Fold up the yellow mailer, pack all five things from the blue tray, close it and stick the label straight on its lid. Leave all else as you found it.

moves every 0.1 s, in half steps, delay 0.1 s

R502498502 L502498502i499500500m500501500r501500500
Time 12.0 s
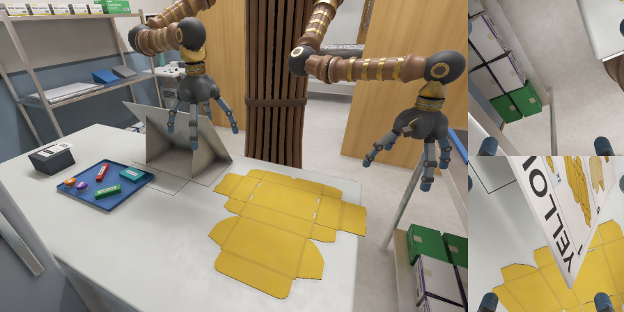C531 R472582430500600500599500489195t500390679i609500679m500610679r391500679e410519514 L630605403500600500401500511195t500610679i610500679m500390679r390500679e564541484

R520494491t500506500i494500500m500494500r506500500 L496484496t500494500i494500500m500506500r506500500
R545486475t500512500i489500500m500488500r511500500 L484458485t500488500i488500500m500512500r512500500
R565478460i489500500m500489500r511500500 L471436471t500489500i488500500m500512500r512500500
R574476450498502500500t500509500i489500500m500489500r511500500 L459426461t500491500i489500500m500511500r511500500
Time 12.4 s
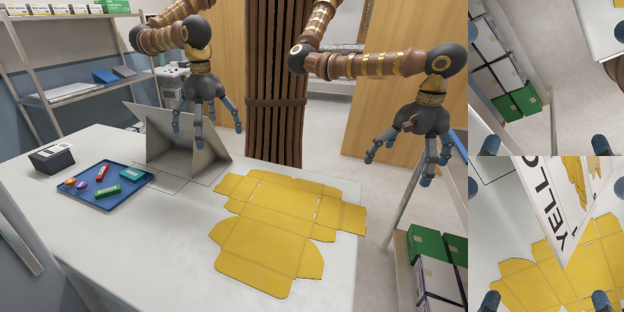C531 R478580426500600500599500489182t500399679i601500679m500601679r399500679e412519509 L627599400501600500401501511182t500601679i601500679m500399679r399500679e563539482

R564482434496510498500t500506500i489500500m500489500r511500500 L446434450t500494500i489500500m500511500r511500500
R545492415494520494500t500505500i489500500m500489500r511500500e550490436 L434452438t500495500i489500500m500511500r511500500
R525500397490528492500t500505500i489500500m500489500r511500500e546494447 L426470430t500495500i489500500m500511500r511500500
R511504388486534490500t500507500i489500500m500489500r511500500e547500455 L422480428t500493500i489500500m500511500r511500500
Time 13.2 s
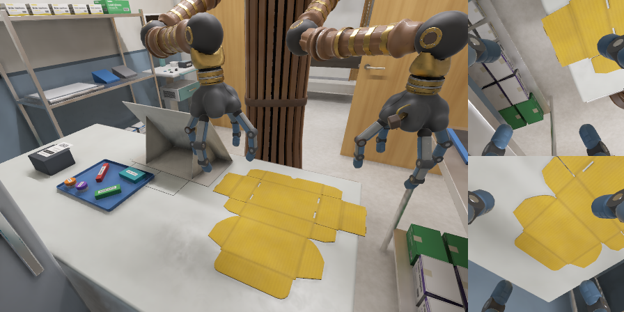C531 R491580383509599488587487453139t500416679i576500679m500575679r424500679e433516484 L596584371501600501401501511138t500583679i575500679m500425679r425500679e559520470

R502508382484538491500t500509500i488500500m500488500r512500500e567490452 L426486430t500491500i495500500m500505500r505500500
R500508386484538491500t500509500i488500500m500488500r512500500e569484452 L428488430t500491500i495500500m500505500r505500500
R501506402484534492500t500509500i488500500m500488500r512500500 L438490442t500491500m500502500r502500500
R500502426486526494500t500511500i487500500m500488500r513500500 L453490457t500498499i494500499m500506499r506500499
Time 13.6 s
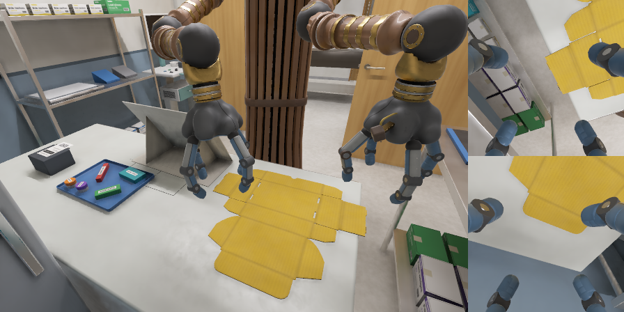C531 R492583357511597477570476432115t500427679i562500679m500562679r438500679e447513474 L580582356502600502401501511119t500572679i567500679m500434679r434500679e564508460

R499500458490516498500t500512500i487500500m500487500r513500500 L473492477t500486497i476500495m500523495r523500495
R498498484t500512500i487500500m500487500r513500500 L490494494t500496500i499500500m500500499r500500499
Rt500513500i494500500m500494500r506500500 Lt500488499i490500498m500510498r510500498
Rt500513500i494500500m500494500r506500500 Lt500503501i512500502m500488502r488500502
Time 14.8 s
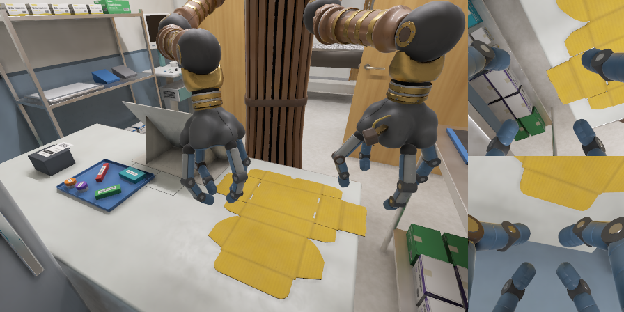C531 R492583348510595471562471427050t500463677i532500676m500532676r468500676e454511470 L575581351500600500401500511109t500565679i564500679m500436678r436500678e568503456

hold
hold
L502494502500502500500
L500490500498504500500
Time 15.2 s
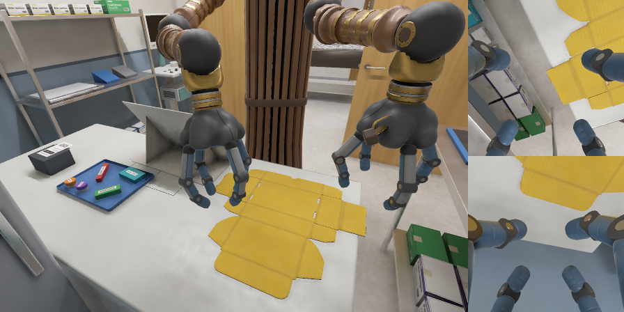C531 R492583349510595471562471427065t500458679i543500679m500542679r458500679e454512470 L575581351501600500401500511109t500565679i565500679m500436678r436500678e568503456

L498486496496504502500
L494484494496506502500
L494478490496508500500
L492476488496512500500e526488485
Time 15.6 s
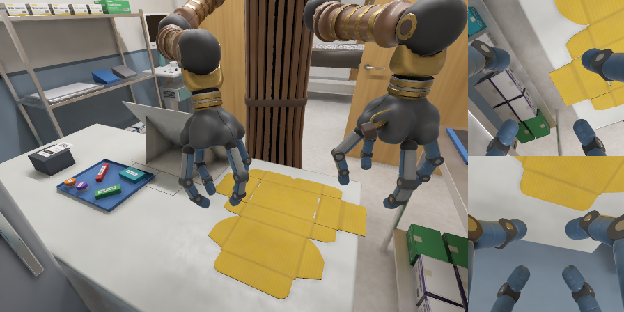C531 R492583349510595471562471427065t500458679i543500679m500542679r458500679e454512470 L573578349500600498401500515109t500565679i565500679m500436678r436500678e568502456

L492474488494514500500e521490483
L490472488494514502500e522488485
L484464485492516502500e520486485
L484464485492518500500e521486483
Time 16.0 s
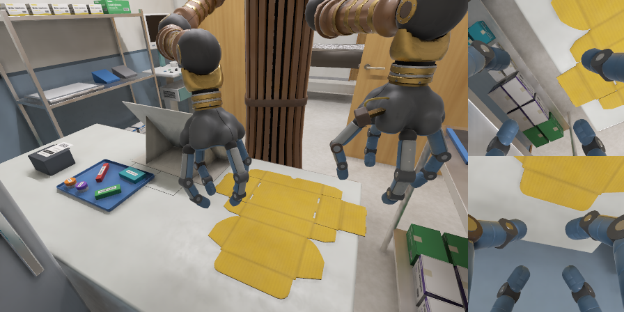C531 R492583349510595471562471427065t500458679i543500679m500542679r458500679e454511470 L570572345499600494403501526109t500565679i565500679m500436678r436500678e569501455

L481462483492520500500e523482483
L481460483492522500500e523478481
L480458485492524500500e523480481
L476458485492524500500e523478483
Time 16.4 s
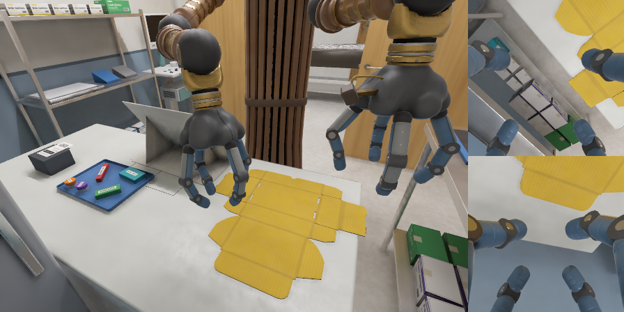C531 R492583349510595471562471427065t500458679i543500679m500542679r458500679e454511470 L565564340498599489409503541109t500565679i565500679m500436678r436500678e570499454

L474458485492526500500e523474483
L472456487492528500500e523474483
L472456491492530498500e520476485
L472458493492530498500e520476485
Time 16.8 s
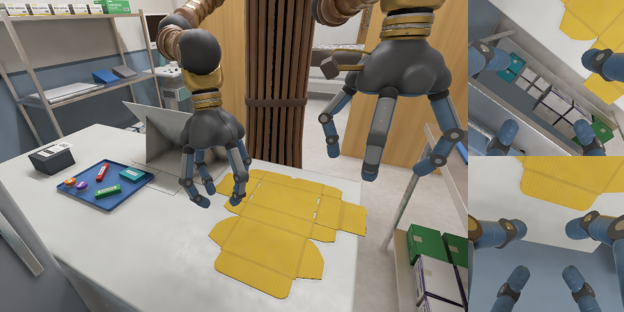C531 R492583349510595471562471427065t500458679i543500679m500542679r458500679e454512470 L559555336497599484419507558109t500565679i565500679m500436678r436500678e571497452

L470460493492532498500e519472483
L470464495494534496500e521466483
L470466499494534494500e519468483
L472470503496534494500e520470487
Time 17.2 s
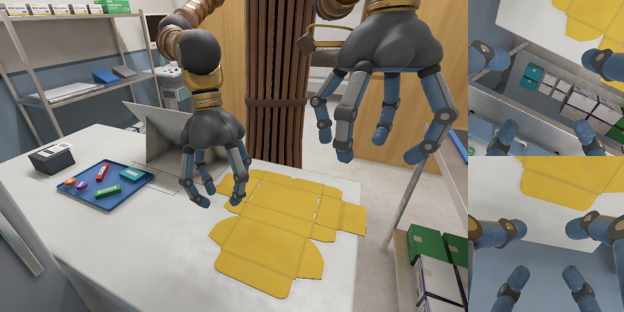C531 R492583349510595471562471427065t500458679i543500679m500542679r458500679e454512470 L551547334496598480436513576109t500565679i565500679m500436678r436500678e573494451

L472476507496536494500e519472483
L474478509498538494500e518466487
L478482511498536494500e517466483
L478486513500536492500e518464487
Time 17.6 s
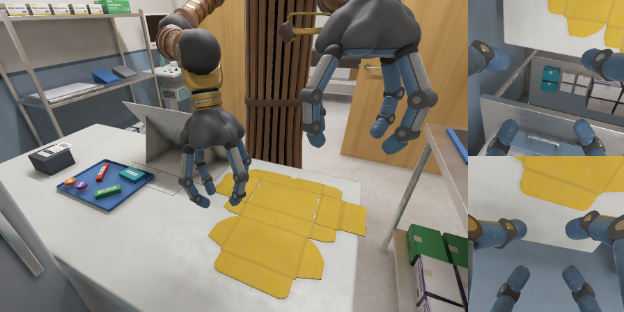C531 R491583349510595471562471427065t500458679i543500679m500542679r458500679e454511470 L545542334496598479457518589109t500565679i565500679m500436678r436500678e574491450

L482492515500536492500e514468488
L487494516502536492500e514464490
L491498516502536492500e514464488
L498502514502534492500e516464488
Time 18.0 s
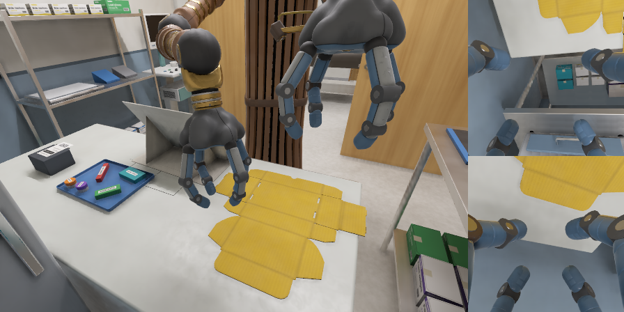C531 R491583349510595471562471427065t500458679i543500679m500542679r458500679e454512470 L539541336497598480488519597109t500565679i565500679m500436678r436500678e576489448

L504504510500532494500e518472485
L508502502498530496500e520472489
L512502492496528500500e524472489
L513502484492524506500e528480485
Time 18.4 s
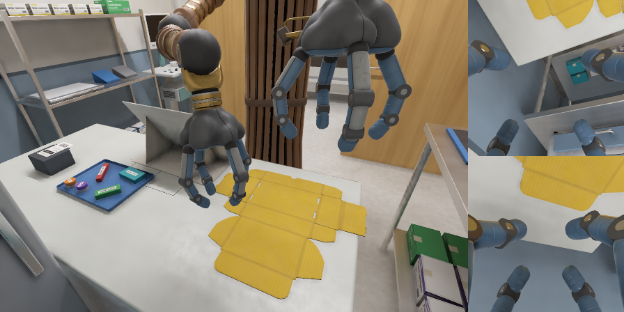C531 R492583349510595471562471427065t500458679i543500679m500542679r458500679e454511470 L539542336498598480513520597109t500565679i565500679m500436678r436500678e581488447

L515500480490522508500e534490491
L513500476486520510500e538494487
L509502476486520514500e540496489
L507504478487520516500e542500491
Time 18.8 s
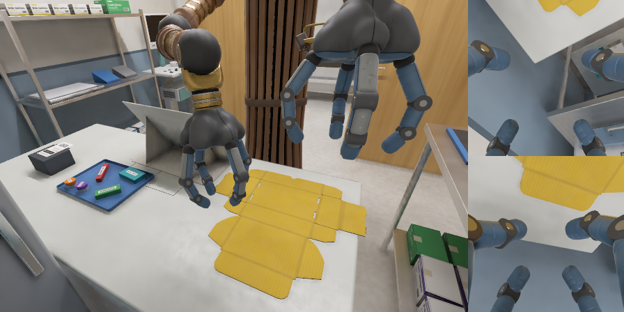C531 R492583349510595471562471427065t500458679i543500679m500542679r458500679e454511470 L541543329489596474527528592109t500565679i565500679m500436678r436500678e589489444

L505508482486518514500e542502493
L504514490488518514500e540504493
L504516496490518514500e538504495
L504520502492518512500e536502497
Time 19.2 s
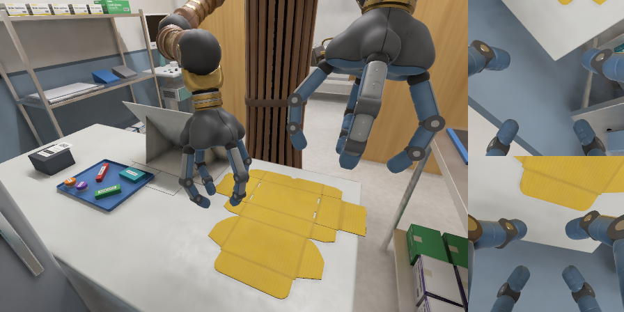C531 R492583349510595471562471427065t500458679i543500679m500542679r458500679e454512470 L540546325476592468537539584109t500565679i565500679m500436678r436500678e600492443

L508522506492518510500e532504495
L512524508494516506500e528500499
L516526511496516504500e526496499
L520530513496516502500e522498497
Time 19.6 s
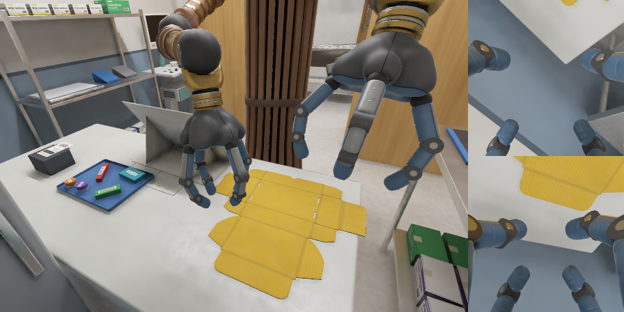C531 R492583349510595471562471427065t500458679i543500679m500542679r458500679e454512470 L542552325468589468545544577109t500565679i565500679m500436678r436500678e611495442

L526532515498514498500e518496499
L531532517498514496500e518494497
L533530517498514494500e514494498
L535532517500514494500e508494500
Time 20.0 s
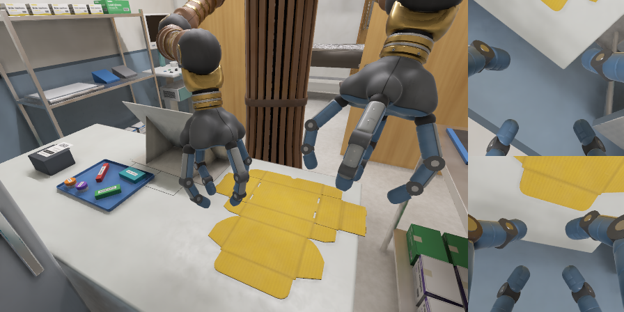C531 R492583349510595471562471427065t500458679i543500679m500542679r458500679e454512470 L547560328467589469554545571109t500565679i565500679m500436678r436500678e620496443

L535534517502512494500e502492498
L537534519502510494500e504498498
L535532519502510494500e504498500
L533532519502510494500e502496500
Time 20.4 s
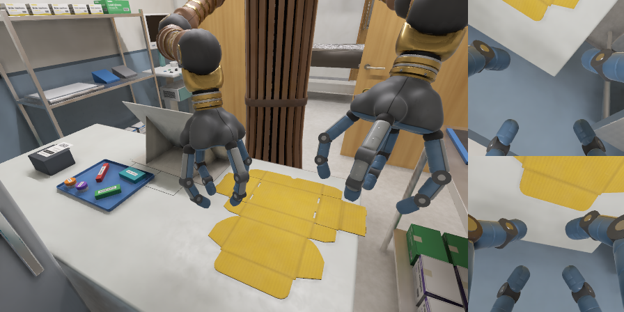C531 R492583349510595471562471427065t500458679i543500679m500542679r458500679e454512470 L554567330469591472562542567109t500565679i565500679m500436678r436500678e627496443

L533528519502508494500e502496500
L531526519502508494500e500496500
L529524517502506494500e494500498
L524522515502506496500e492502500
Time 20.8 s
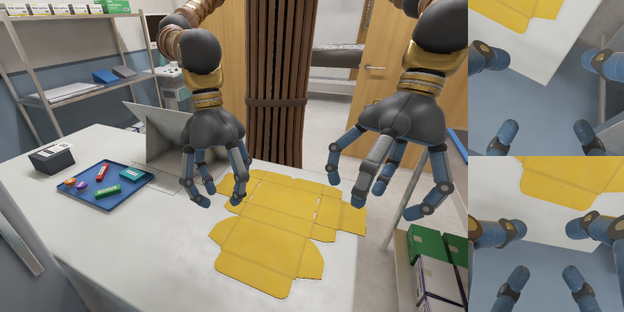C531 R492583349510595471562471427065t500458679i543500679m500542679r458500679e454511470 L562575334472593475568538562109t500565679i565500679m500436678r436500678e632495443

L522520515502506496500e490502498
L520516513502504496500e490504500
L516514513502502498500e490502498
L512510512502502498500
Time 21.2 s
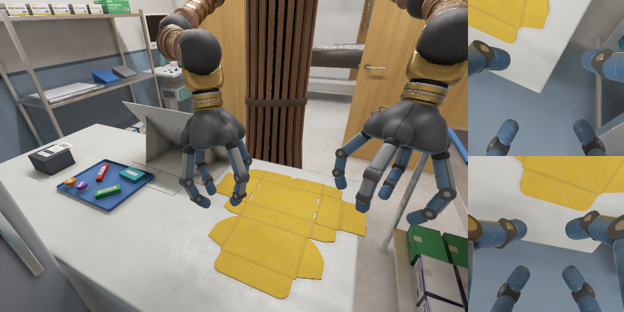C531 R492583349510595471562471427065t500458679i543500679m500542679r458500679e454511470 L566580337473594477572535560109t500565679i565500679m500436678r436500678e635495444

L508504508
L504502506
hold
hold
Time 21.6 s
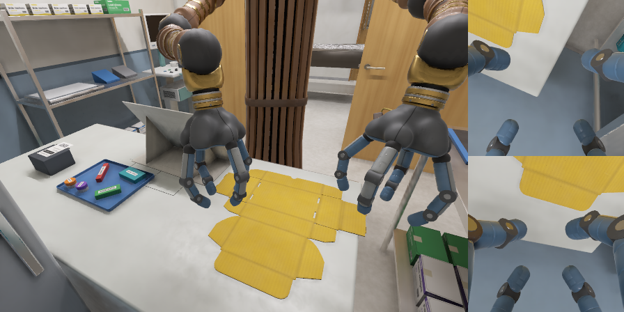C531 R492583349510595471562471427065t500458679i543500679m500542679r458500679e454511470 L568581337474594478572534560109t500565679i565500679m500436678r436500678e636495444

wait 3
L498496506
hold
L498496504
hold
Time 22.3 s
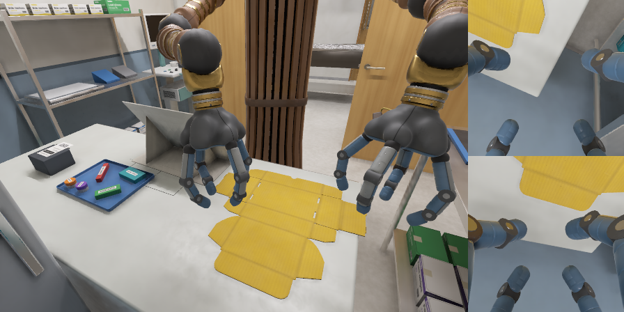C531 R492583349510595471562471427065t500458679i543500679m500542679r458500679e454511470 L568581338474594478572534560109t500565679i565500679m500436678r436500678e637495444

L500496504
hold
B498505496
B494514489
B489525481
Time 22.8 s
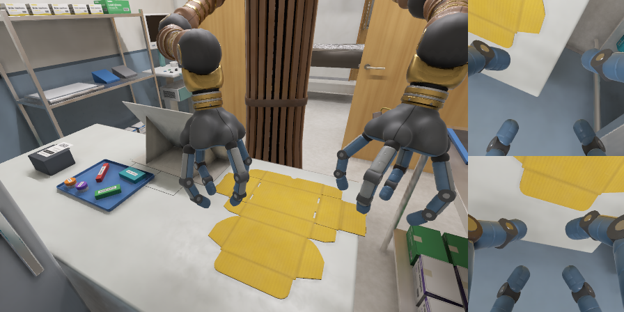C531 R492583349510595471562471427065t500458679i543500679m500542679r458500679e454511470 L567581338474594478572534560109t500565679i565500679m500436678r436500678e637495444

B484535474
B481544468
B478552463
B477557459
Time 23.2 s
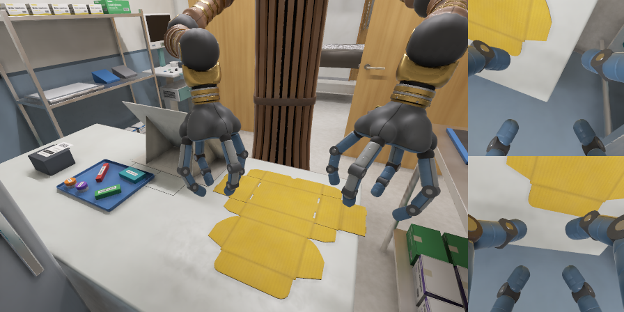C531 R489583359508595470556471423065t500458679i543500679m500542679r458500679e461512483 L564581342472594480577534554109t500565679i565500679m500436678r436500678e642495443

B476559456
B476560455
B476559456
B477555458
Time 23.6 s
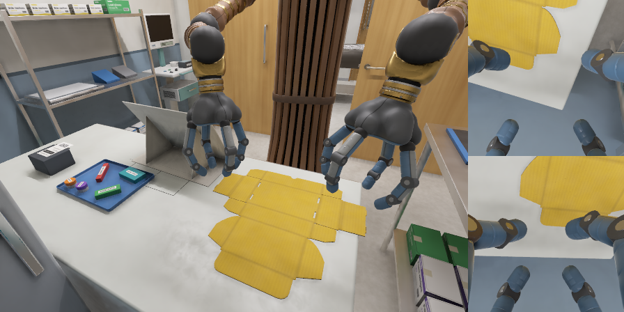C531 R488583377504595470546471416065t500458679i543500679m500542679r458500679e476511503 L560581350470594484583534544109t500565679i565500679m500436678r436500678e650495440

B479550462
B482543468
B485534475
B489524482
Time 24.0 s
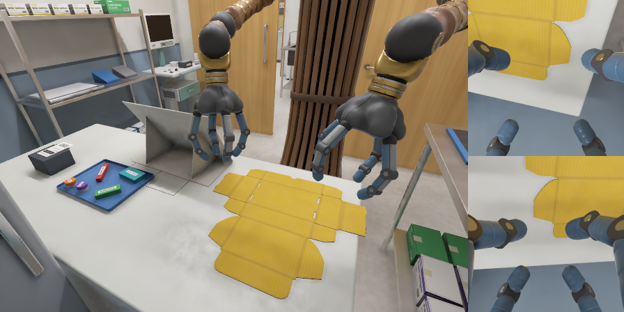C531 R489583391500595469537471412065t500458679i543500679m500542679r458500679e492511520 L558581357468594487587534535109t500565679i565500679m500436678r436500678e656495437

B494514489
hold
hold
R498498504
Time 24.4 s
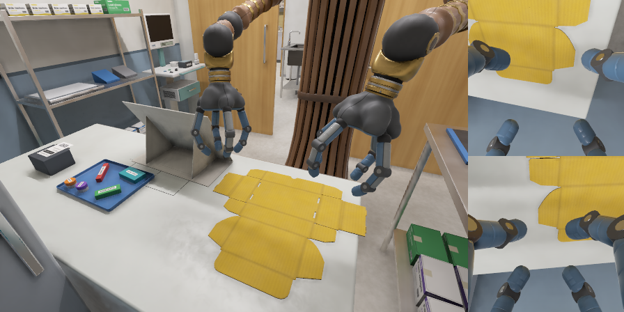C531 R490583397499595469533471410065t500458679i543500679m500542679r458500679e497511524 L557581360468594489589534531109t500565679i565500679m500436678r436500678e658495436

hold
hold
hold
hold
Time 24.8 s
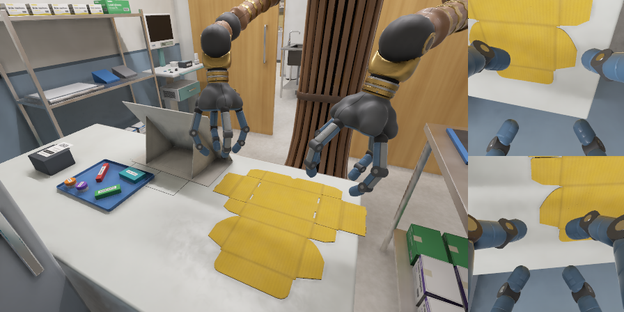C531 R489583397499595469533471410065t500458679i543500679m500542679r458500679e496511525 L556581360468594489589534531109t500565679i565500679m500436678r436500678e658495436

hold
hold
hold
R502500504 L502500504
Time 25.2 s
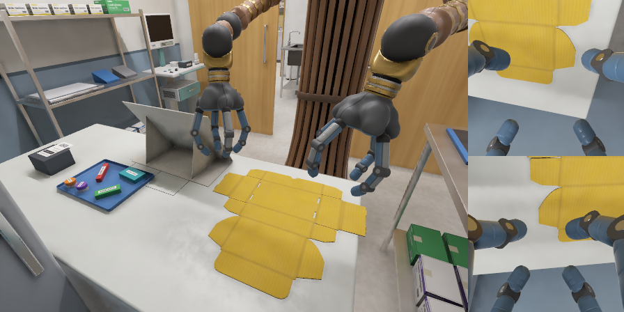C531 R489583397499595469533471410065t500458679i543500679m500542679r458500679e497511524 L556581360468594489589534531109t500565679i565500679m500436678r436500678e658495436

R502508504e510508488 L504508504e482514505
R502522504e510522488 L504522504e482528505
R502536502e510534488 L502534504e480540505
R500544502e512540488 L500544502e478548505
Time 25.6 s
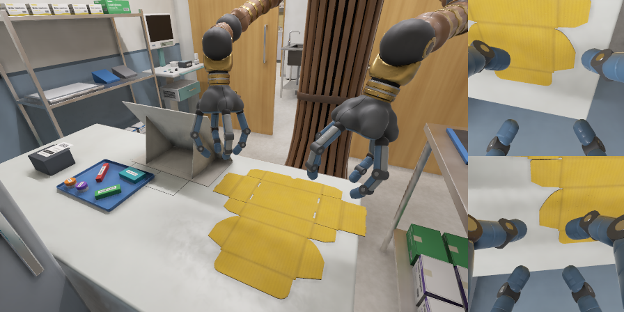C531 R489586398499595469533471410065t500458679i543500679m500542679r458500679e497514524 L556584361468594489589534531109t500565679i565500679m500436678r436500678e659498436

R500554502e514544488 L500554502e476554507
R502548504e512542488 L500548504e480550507
R504540504e510538490 L502538504e482546505
R502534504e510536490 L502534504e482542505
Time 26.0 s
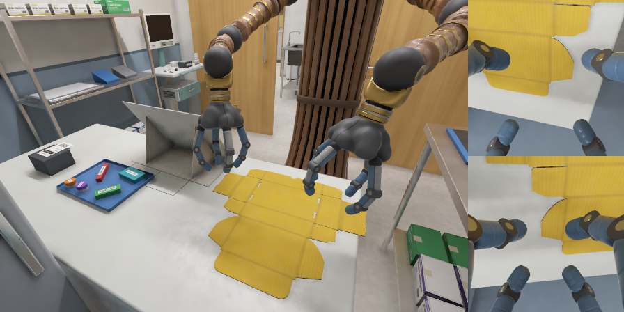C531 R489597397499595470533472410065t500458679i543500679m500542679r458500679e497524524 L556595360468594489589534531109t500565679i565500679m500436678r436500678e658508436

R502536504e512536488 L502536504e480544505
R502536502e510534488 L502534502e480540505
R500538502e510536488 L502538502e480542505
R500536502e510536488 L500536502e482542505
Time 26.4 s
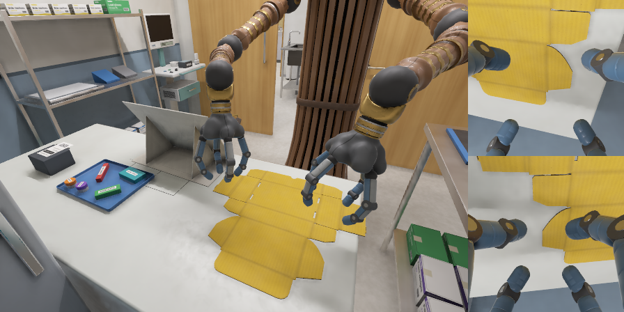C531 R489606398499595469533471410065t500458679i543500679m500542679r458500679e497533524 L556603361468594489589534531109t500565679i565500679m500436678r436500678e658517436

R502538502e510538488 L500538504e482544505
R502538504e510540488 L502538504e482546505
R502538504e510538490 L502538504e482546505
R502530502e506532490 L502528504e484538502
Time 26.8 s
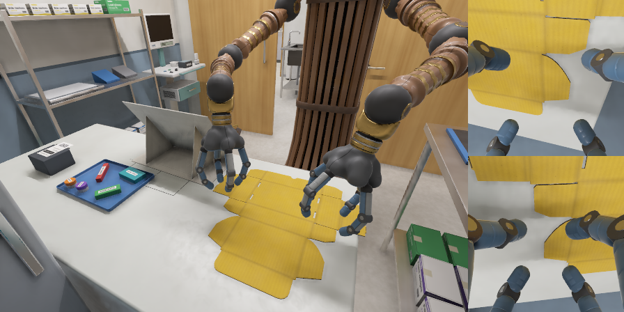C531 R489614398499595469533471410065t500458679i543500679m500542679r458500679e497542524 L556612360468594489589534531109t500565679i565500679m500436678r436500678e658526436

R500516502e506522488 L502516504e486526502
hold
hold
hold
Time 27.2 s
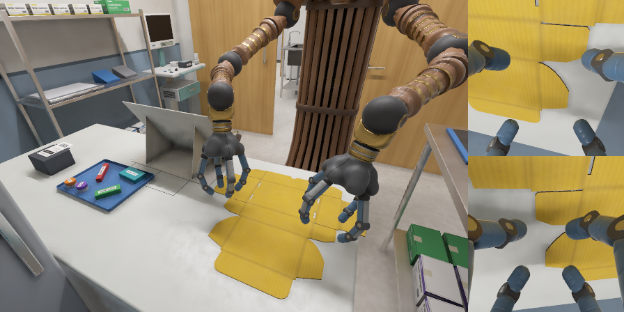C531 R489619397499595469533471410065t500458679i543500679m500542679r458500679e496547524 L556617360468594489589534531109t500565679i565500679m500436678r436500678e659531436

hold
hold
R506526498 L506524498
R508550494 L512548494
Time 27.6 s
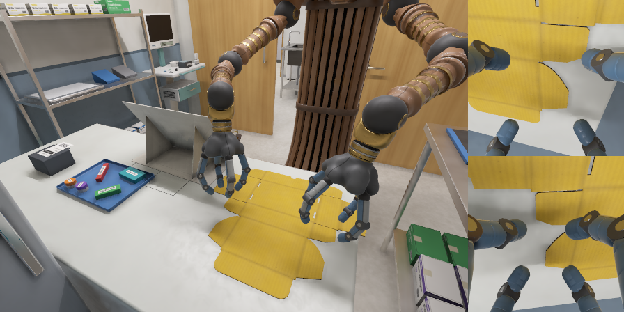C531 R489619397499595469533471410065t500458679i543500679m500542679r458500679e497547524 L556617361468594489589534531109t500565679i565500679m500436678r436500678e658531436

R508554492 L512552494
R504540496 L508538496
R504528500 L506528500
R502520504 L502520504
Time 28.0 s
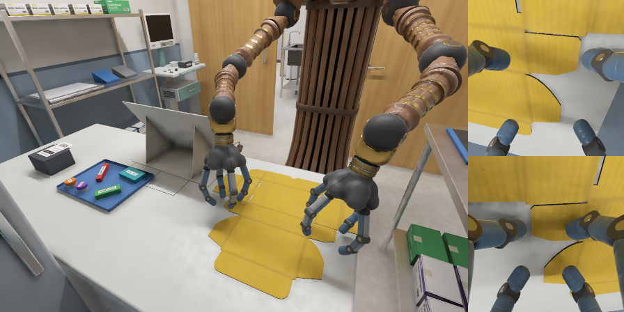C531 R490628396499595470533472410065t500458679i543500679m500542679r458500679e502550521 L558626359468594489589534531109t500565679i565500679m500436678r436500678e655536438

R502510504 L500510506
Rt500498501 L500506504
Rt500496501 Lt500502500
hold
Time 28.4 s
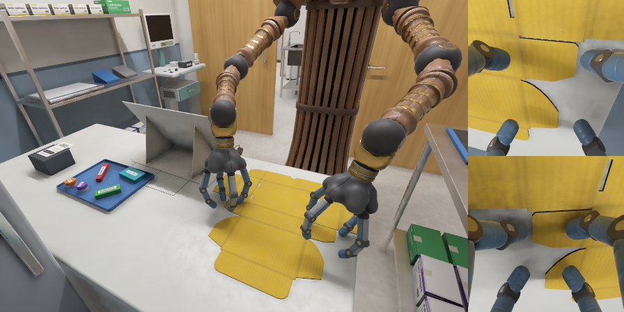C531 R490631396499595470533472410062t500460678i543500679m500542679r458500679e503551521 L558629359468594489589534530107t500563678i565500679m500436678r436500678e653538439

R504506502t500495502 L500504504
R512502508498500498500t500495502 L500500514t500503501
R522500515t500494503 L503496526
R525500525 L509496532t500504501
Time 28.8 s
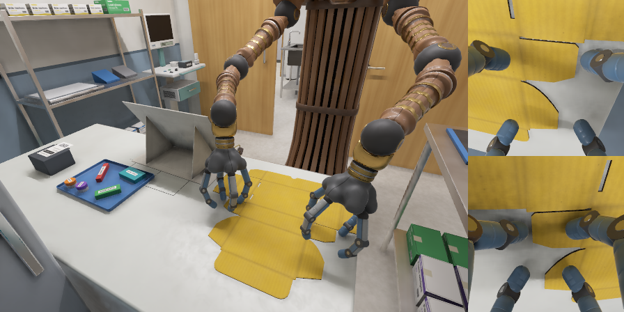C531 R491631396499595470533472410063t500460678i543500679m500542679r458500679e502551521 L558629359469594489589533530108t500563678i565500679m500436678r436500678e654538439

R523500533t500494502e485516526 L515498536e538502495
R523502541t500494502e481518531 L521498539t500503501
R525502547t500494502 L525498547502502502500
R530502551 L526500555502514500500
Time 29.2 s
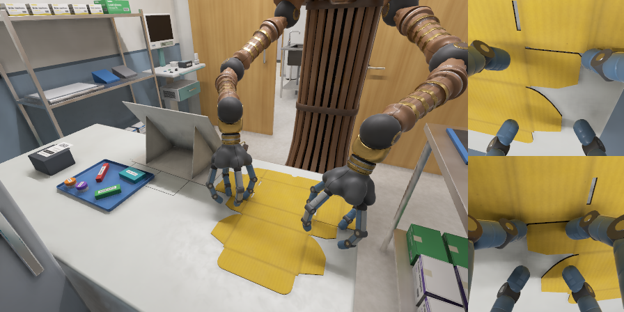C531 R496631402499595469533471410065t500458679i543500679m500542679r458500679e498555528 L561629366468594488589534530109t500565679i565500679m500436678r436500678e665537437

R530504555 L526502563502526498500
R532504557 L526502571502532496500e538506501
R534504559 L528502573502534496500t500502500e536504501
R536504561t500495501 L530502573502534496500e536506503
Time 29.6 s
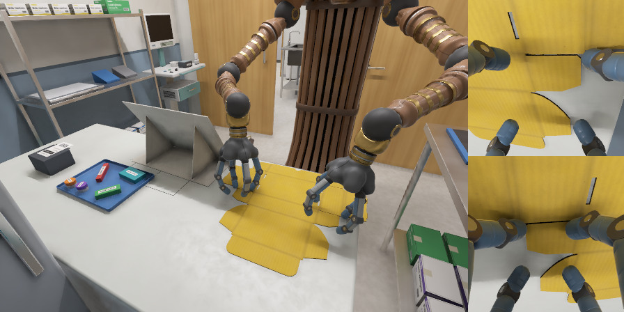C531 R502631413499595469533471410066t500457679i543500679m500542679r458500679e493562539 L566629379468595493593533516109t500565679i565500679m500436678r436500678e677539436

R534504561 L532504573504534498500e536506505
R534504559502502498500 L532502571504534498500
R532504555e495522536 L530502571502534496500t500502500
R530504553t500496501e495520534 L528502567502532496500
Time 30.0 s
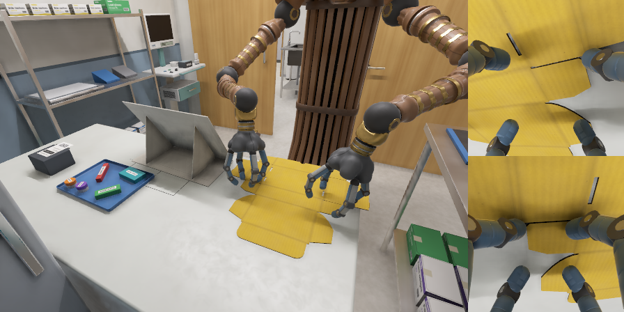C531 R509631425499595469532471410066t500456679i543500679m500542679r458500679e491568550 L573629395470595502595530492110t500565679i565500679m500436678r436500678e687539437

R526504549e499520532 L526502561502532496500
R521504543e501518528 L526502555500532496500
R519504535e501514522 L522502549500530496500t500501500
R511502522 L513502530502520498500
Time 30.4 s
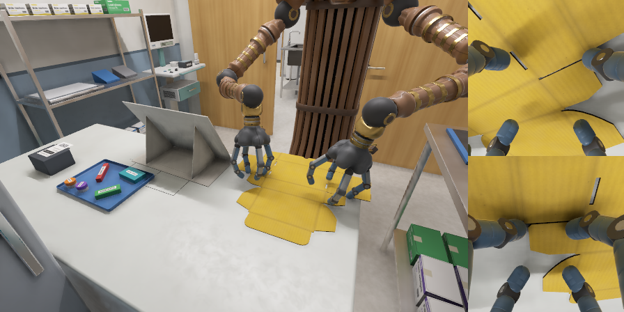C531 R515631435499595469532471410066t500457679i543500679m500542679r458500679e490573558 L579630408474596508591527469110t500566679i565500679m500436678r436500678e693538438

hold
L500500502
hold
R502498504t500497502 L500496502t500501500
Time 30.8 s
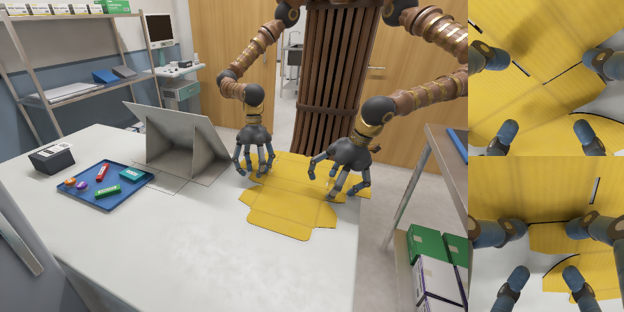C531 R516631437499595469532471410066t500457679i543500679m500542679r458500679e490573559 L581630412476597511588526461110t500565679i565500679m500436678r436500678e694538438

R504472508498500500500 L498472500500496500500t500500501
R511446518494500502500 L492448502500490498500t500499500
R542454549484502506500t500502499 L473458521500476492500e468470487
R577482582474502509500t500503499 L449484542500458484500e434478486
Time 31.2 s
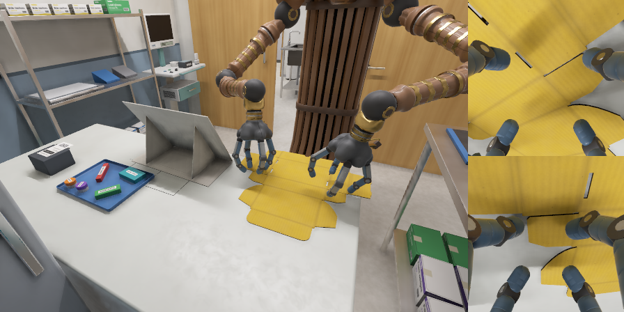C531 R517625438499595468532470410069t500454681i543500679m500542679r458500679e489573561 L580625411476597510590525464110t500566679i565500679m500436678r436500678e695536437

R595498597470500511500t500503499e533570607 L438502552499450480500e412490489
R597502599470500511500t500502499e537564605 L436508552499448480500e404496493
R595502595472500511500e539554599 L439512548499450482500e404500499
R595502589472500511500e537540591 L443512544498454484500e404504505
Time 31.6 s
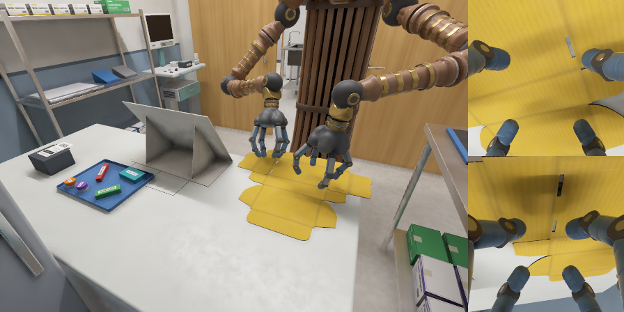C531 R532623454492587451534456417066t500456680i543500679m500542679r457500679e495586583 L570624420485599504599515492109t500565679i565500679m500436678r436500678e679532434

R593502587472502511500e522520579 L451516540498460484500e412508509
R593504589474502509500e483486545 L459522535500464486500e420514512
R580520578478500509500e458466507 L473532525500476492500e442518514
R564546558482498507500e476480501 L488540510500490498500
